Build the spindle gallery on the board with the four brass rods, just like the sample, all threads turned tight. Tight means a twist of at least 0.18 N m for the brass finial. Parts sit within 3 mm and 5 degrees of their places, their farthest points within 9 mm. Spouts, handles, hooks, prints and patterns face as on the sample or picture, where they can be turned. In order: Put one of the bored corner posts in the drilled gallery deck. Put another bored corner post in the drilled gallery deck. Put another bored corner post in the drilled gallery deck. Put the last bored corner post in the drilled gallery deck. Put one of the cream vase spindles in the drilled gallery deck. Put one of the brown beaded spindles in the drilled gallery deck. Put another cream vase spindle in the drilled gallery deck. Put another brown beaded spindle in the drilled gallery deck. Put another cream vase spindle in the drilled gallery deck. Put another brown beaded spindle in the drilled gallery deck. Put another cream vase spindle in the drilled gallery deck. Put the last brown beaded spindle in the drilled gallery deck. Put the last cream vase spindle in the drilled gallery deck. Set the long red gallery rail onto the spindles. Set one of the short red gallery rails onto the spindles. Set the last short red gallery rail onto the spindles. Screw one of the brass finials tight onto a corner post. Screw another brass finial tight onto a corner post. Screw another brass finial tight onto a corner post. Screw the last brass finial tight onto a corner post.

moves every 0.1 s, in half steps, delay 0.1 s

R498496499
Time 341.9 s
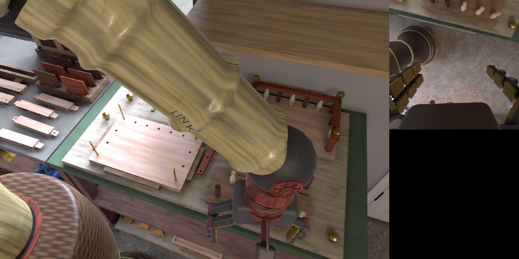C550 R523638297499600500599501489132e450494296

R498502499
R496514498e504518500
R496528498e503534499
R496542498e504546500
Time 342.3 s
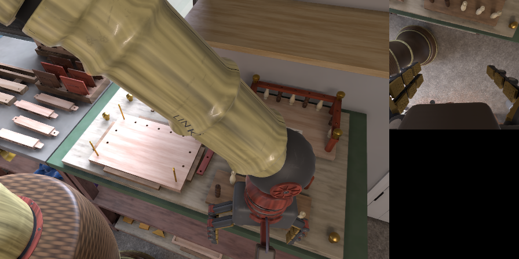C550 R523641297499600500599501489132e450495296

R499550497e509550499
R497548497e509550499
R496540498e504544500
R498534499e502540501
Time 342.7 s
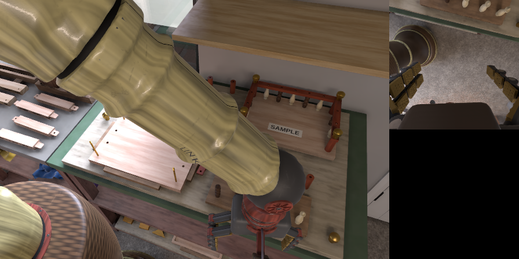C550 R523651297499600500599501489132e451505296

R496536498e504542500
R496536498e504542500
R498534499e503540499
R499532497e503540499
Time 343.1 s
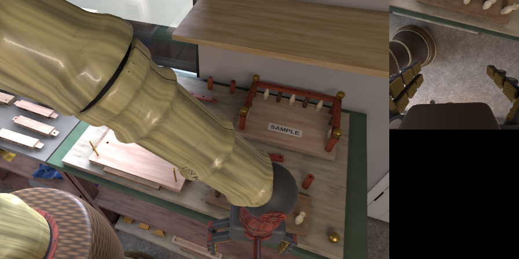C550 R523660297499600500599501489132e451514296

R499528497e498538499
R498514499e496528500
hold
hold
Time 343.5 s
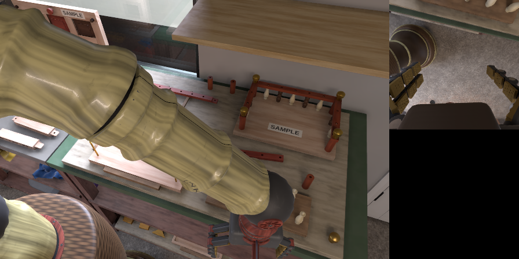C550 R523666297499600500599501489132e450521296

hold
hold
R499496497500500500460
R502482501500502500460
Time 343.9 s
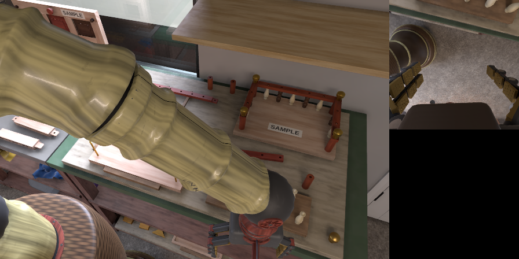C550 R523665297499600500599501489132e450521296

R508468508500506500460
R522472524501514498500
R540486540501522498500
R553502554500528500500
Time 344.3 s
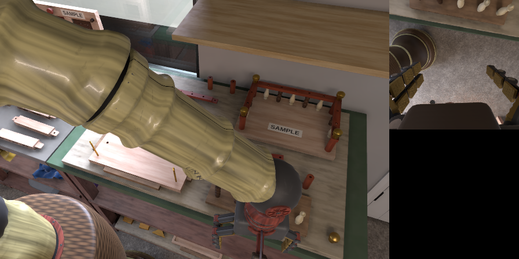C550 R527661300500600500598500481129e449520297

R563512563502532501460
R564516565503534499460
R564514565501534498460
R562512564501534498460
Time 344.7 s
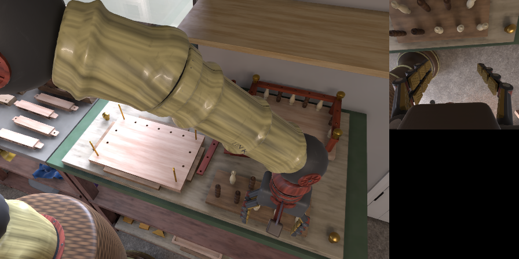C550 R541664314499600500591501458096e459526303

R563512563501534498460
R565512563501534498460
R564514565502536496465
R565514563503536497500
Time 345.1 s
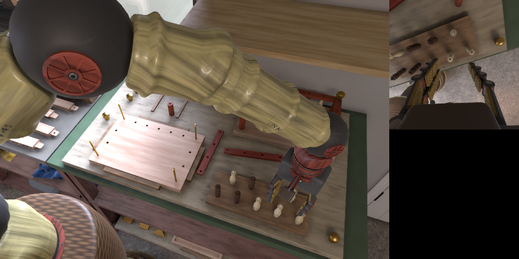C550 R555667328499600499577500436059e470536310

R563512563503534499500
R563512563501534498500
R563512563501534498500
R558510559501532498500
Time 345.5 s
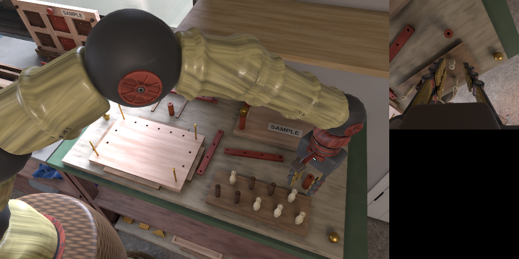C550 R569671342499600499557500418038e480547318

R550510551502528496500
R535506536502520496500
R519500521501512498500
R508496508
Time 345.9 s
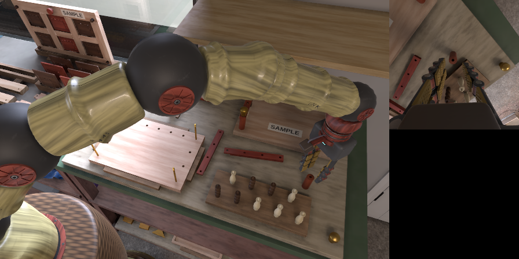C550 R579673353500600499541499409038e488558324

hold
hold
hold
hold
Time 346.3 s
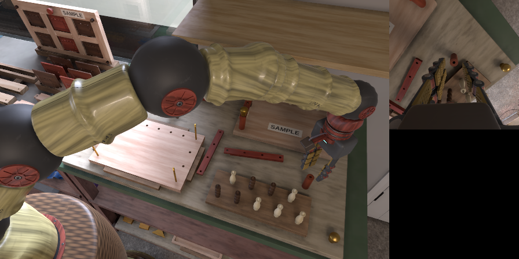C550 R580673353500600499540499408038e488560325

R497496497
R497494497
hold
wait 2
R496512498
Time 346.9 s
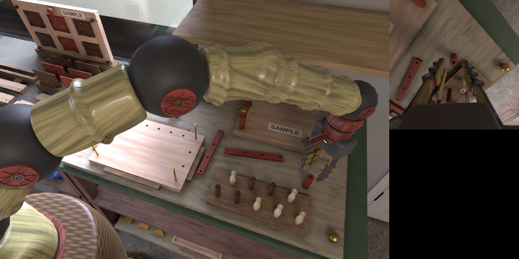C550 R580673353500600499540499408038e488560325

R496530498
R496548498
R498552499503502499472
R496544498
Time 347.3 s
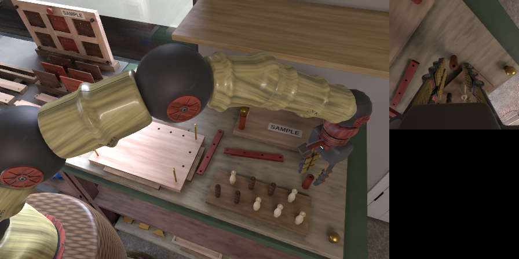C550 R580681353500600500540500408038e490563325

R497526497
R496508498
hold
R496496498
